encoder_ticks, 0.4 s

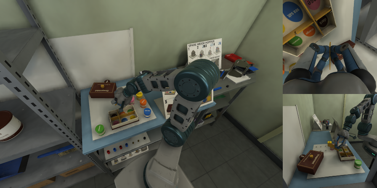R joints 55 -73 -6 136 -7 14 11, 535 29 102, 51 29 -81, 82 10 56, 5, tips 0 -12 156, 12 0 157, 0 12 157, -12 0 157. Torso joints 576. Base. Camera 27 125 672, 62 -33 -71, -47 -88 1
2671,1212,1978,3599,1974,2202,2174,5,0,-12,156,12,0,157,0,12,157,-12,0,157,576,0,0,2048

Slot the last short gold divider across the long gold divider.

2619,1210,1960,3511,2022,2550,2023,0,0,-1,151,-5,0,147,0,-5,147,5,0,147,576,0,0,2048
